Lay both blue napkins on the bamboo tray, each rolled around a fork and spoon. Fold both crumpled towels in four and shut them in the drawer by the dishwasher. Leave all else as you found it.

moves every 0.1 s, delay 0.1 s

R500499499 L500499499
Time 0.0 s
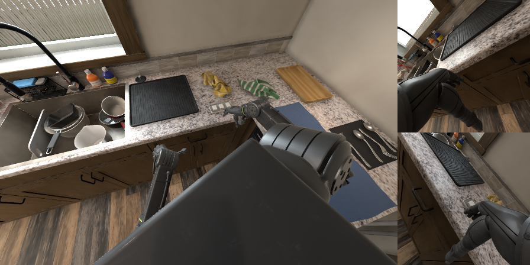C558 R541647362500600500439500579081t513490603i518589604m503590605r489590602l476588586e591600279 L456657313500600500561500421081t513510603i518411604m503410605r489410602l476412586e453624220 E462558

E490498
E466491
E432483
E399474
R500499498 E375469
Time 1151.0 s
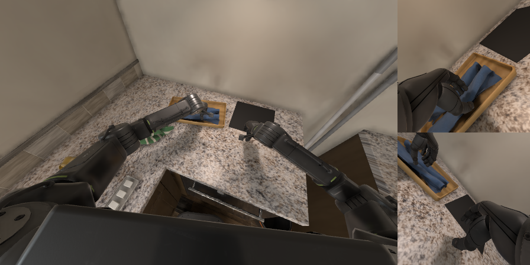C555 R555631338501599510510490599039t512514605i518566605m503565605r490566602l477568592e606596256 L505637375501600505466506406026t513479604i518441605m504441606r489441602l476439592e435590306 E506554

R519499467e522478473 L528519487500501500500
R513500474e516481480 L519520490
R507499483 L511515493
L505509496
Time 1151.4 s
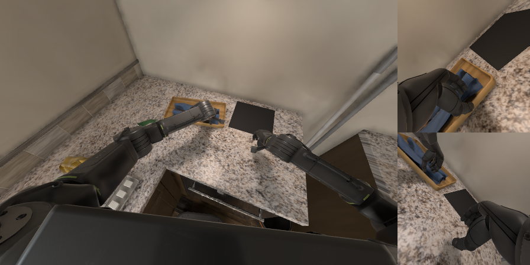C555 R562631327501600510510490599039t512514605i518566605m503565605r490566602l477568592e614589246 L516643371501600505465505407026t513480604i518441606m504441606r489441602l476439592e444593305 E506554

R500499496
hold
hold
hold
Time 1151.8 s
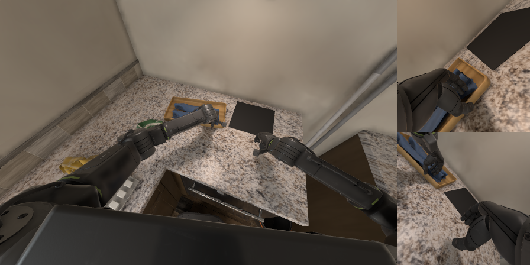C555 R563631324501600509510491599039t512514605i518566605m503565605r490566602l477568592e615587244 L518645370501600505465505407027t513480604i518441606m504441606r489441602l476439592e446594304 E506554

hold
L498499499
R498500499
hold
L498499499
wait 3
L499505500
L499511500
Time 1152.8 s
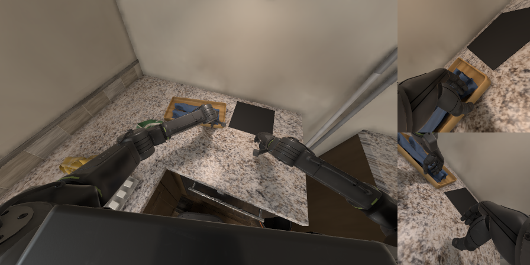C555 R563631324501600509510491599039t512514605i518566605m503565605r490566602l477568592e615587244 L517645370501600505465505407027t513480604i518441606m504441606r489441602l476439592e445594304 E506554

L500516500500500499500
L500516500
L499512500
hold
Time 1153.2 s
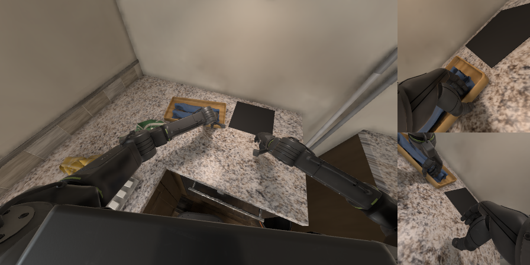C555 R563631324501600509510491599039t512514605i518566605m503565605r490566602l477568592e615587244 L517650371502600505465505407027t513480604i518441606m504441606r489441602l476439592e447595303 E506554

L499501499
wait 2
Lt500499500i500501500m500501500r500501500l500501500
hold
Lt500497499i500502499m500502499r500503500l500503500
Lt501488497i500507498m500504498
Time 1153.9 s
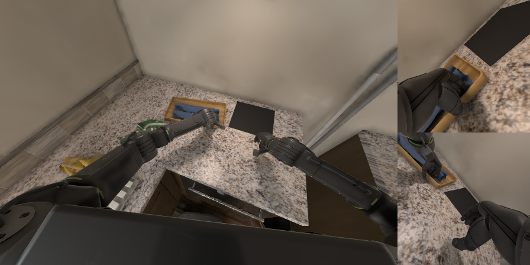C555 R563631324501600509510491599039t512514605i518566605m503565605r490566602l477568592e615587244 L517651371502600505465505407025t513479604i518442605m504442606r489442602l476440592e448596303 E506554

L499499499t500498500i500502500m500501500
Lt501490497i500505499m500503499
Lt502483494i499509498m500505499
Lt500504501i500499500m500500501
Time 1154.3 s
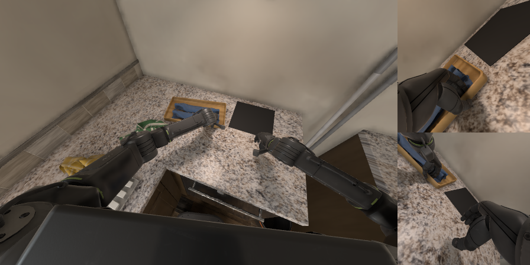C555 R563631324501600509510491599039t512514605i518566605m503565605r490566602l477568592e615587244 L517651371502600505465505407012t513471602i518447604m504445604r489444602l476442592e448596303 E506554

Lt499507502m500498501r500504500l501504500
Lt499502501i500501500m500499500r500505500l501505500
Lt501486495i500508498m500505498r500501500l500501500
L499499499t502479492i500512497m500507498l500499500
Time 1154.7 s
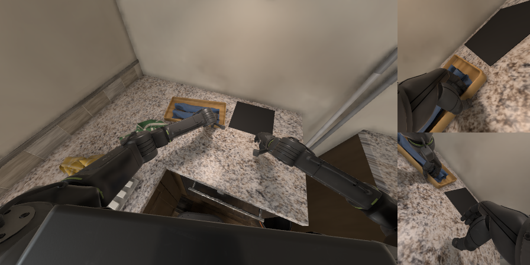C555 R563631324501600509510491599039t512514605i518566605m503565605r490566602l477568592e615587244 L517651371502600505465505407012t513471603i517448604m504446605r489448602l477446592e448596303 E506554

Lt499507502i500496501m500499501r500501500l500501500
Lt500500501i500502500m500499501r500504500l500504500
Lt501489496i499509497m500501500
Lt502480491i499512496m500505498r500502500l500501500
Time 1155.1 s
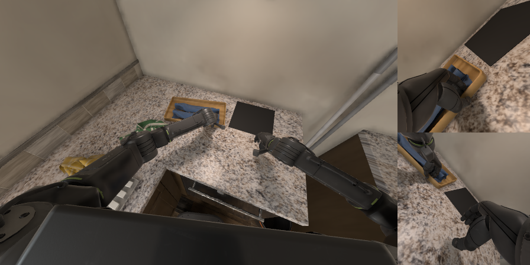C555 R563631324501600509510491599039t512514605i518566605m503565605r490566602l477568592e615587244 L518651371502600505465505407006t513467602i518449605m504448605r489449602l477447592e448596303 E506554

L499499499i499511496m500505498r500502500l500502500
Lt503479488i500514494m500505498
Lt503478487i500516493
Lt503477487i499518492m500506498r500503500l500503500
Lt502477487i498519492m500507498
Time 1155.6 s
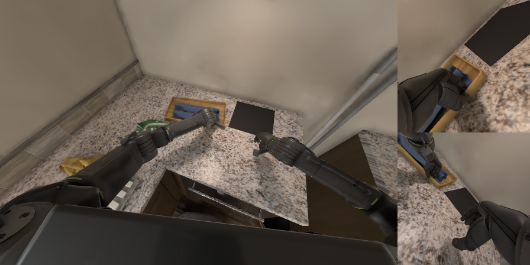C555 R563631324501600509510491599039t512514605i518566605m503565605r490566602l477568592e615587244 L518651371502600505465505407000t514463601i518450604m503452603r489452602l477450592e448596303 E506554

hold
Lt503476486i501520492m501508497r500502500l500502500
L500499499t500475486
hold
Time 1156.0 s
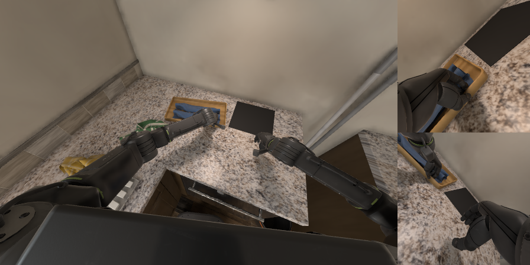C555 R563631324501600509510491599039t512514605i518566605m503565605r490566602l477568592e615587244 L518651371502600505465505407000t517463602i519451605m503453604r489454602l476453592e448596303 E506554

Lr501505498
R498499500
hold
hold
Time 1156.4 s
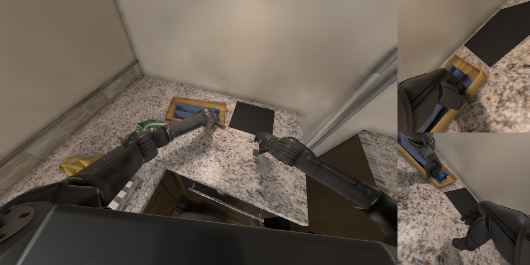C555 R563631324501600509510491599039t512514605i518566605m503565605r490566602l477568592e615587244 L518651371502600505465505407000t515463602i516451605m504453604r489455602l476453592e448596303 E506554

R499499499
hold
Lt500475485i501519491
L498499500
L495499501
L493499504500501500500
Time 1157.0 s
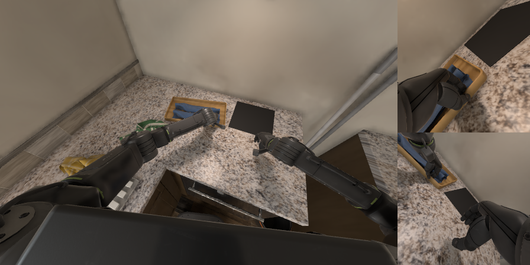C555 R563631324501600509510491599039t512514605i518566605m503565605r490566602l477568592e615587244 L518651371502600505465505407000t515463602i517451605m504453604r489455602l476453592e448596303 E506554

L489499507
L486499510500502500500
L484499511500502500500
L484499512499503500500
